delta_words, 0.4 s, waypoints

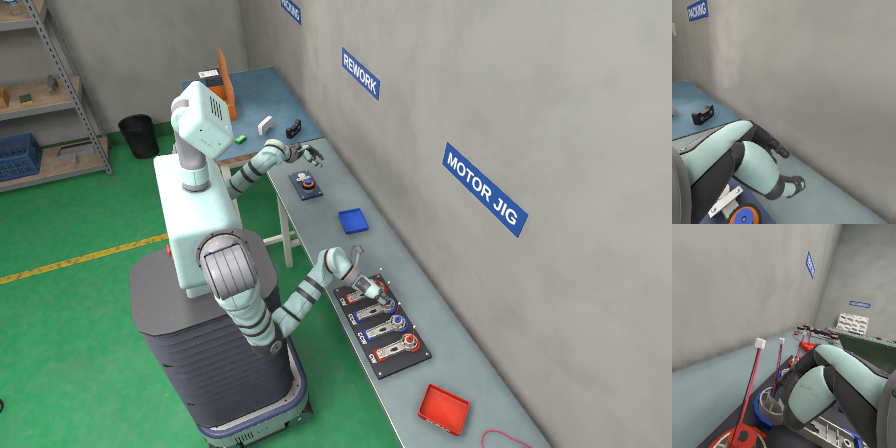R 152 1031 730, 63 77 8, 44 -27 -85, 0, tips 18 37 68, 14 42 105, 5 37 62. L -60 919 1279, 79 61 -9, -11 0 -99, 18, tips 13 -18 105, 12 -61 106, 5 -36 62. Base. Camera 1080, 0 70 71, 100 0 0

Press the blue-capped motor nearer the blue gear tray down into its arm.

R right 2 down 13 near 2 tipleft 1t500500500i500500499m500500500 L right 0 tipaway 0 open 1t500500500i500500500m500500500 B500500500
